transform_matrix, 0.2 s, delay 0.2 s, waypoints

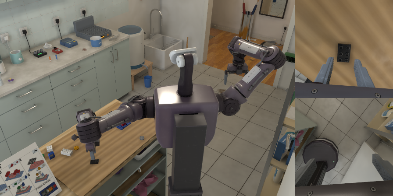R 422 -380 335, 0 0 -100, 0 -100 0, 110. L 119 494 72, 0 0 -100, 100 -1 0, 40. Base. Camera -1078 221 1270, 82 -3 -56, -5 -100 -2
right matrix: 1.000 0.001 -0.003 0.422 0.001 -1.000 0.000 -0.380 -0.003 0.000 -1.000 0.335; gripper: 0.110
left matrix: 0.012 1.000 0.002 0.119 1.000 -0.012 0.000 0.494 0.000 0.002 -1.000 0.072; gripper: 0.040
base: 0.000 0.000 0.000

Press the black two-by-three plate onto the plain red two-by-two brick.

right matrix: 1.000 0.001 -0.001 0.421 0.001 -1.000 0.000 -0.380 -0.001 0.000 -1.000 0.335
left matrix: 0.017 1.000 0.000 0.118 1.000 -0.017 0.001 0.495 0.001 0.000 -1.000 0.057
